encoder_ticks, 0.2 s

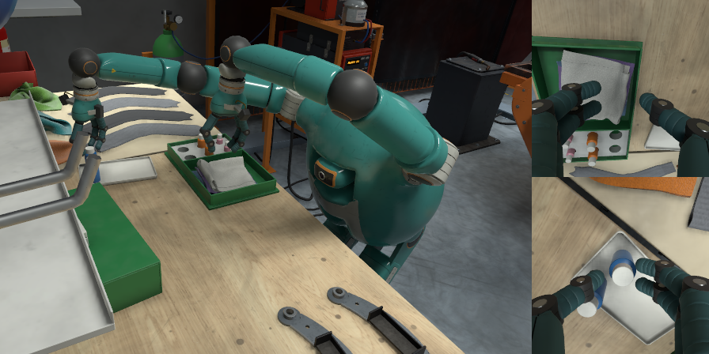R joints 116 62 -65 41 -98 102 -29, 663 -422 79, 5 -8 -100, -84 -55 0, 32, tips 0 -26 145, 12 24 146, -12 23 147. L joints 153 29 -88 81 -57 84 76, 427 -126 154, 8 -7 -99, 99 -12 9, 39, tips 0 29 145, 12 -28 146, -12 -28 146. Torso joints 376. Base. Camera 978 697 654, -56 -66 -51, -79 61 7
3369,2758,1305,2515,930,3213,1717,32,0,-26,145,12,24,146,-12,23,147,3785,2376,1051,2970,1394,3009,2908,39,0,29,145,12,-28,146,-12,-28,146,376,0,0,2048

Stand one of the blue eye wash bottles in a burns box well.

3366,2759,1305,2517,931,3212,1718,27,0,-23,145,12,21,146,-12,21,147,3785,2375,1051,2969,1394,3009,2908,39,0,28,145,12,-27,146,-12,-28,146,376,0,0,2048
